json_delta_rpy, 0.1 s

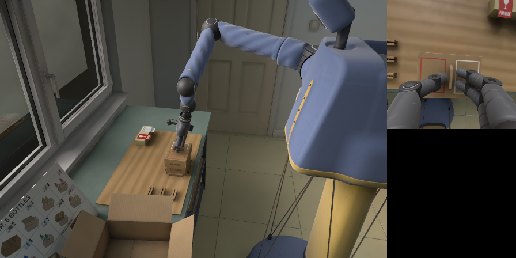R 693 -129 139, 20 -7 -98, 0 -100 8, 19, tips 0 -21 176, 15 20 178, -15 20 178. Base. Camera 396 1185 1060, 14 -84 -52, -99 -17 1

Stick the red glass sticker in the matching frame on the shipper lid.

{"arm": {"position": {"x": 0.1, "y": 0.1, "z": 7.5}}}
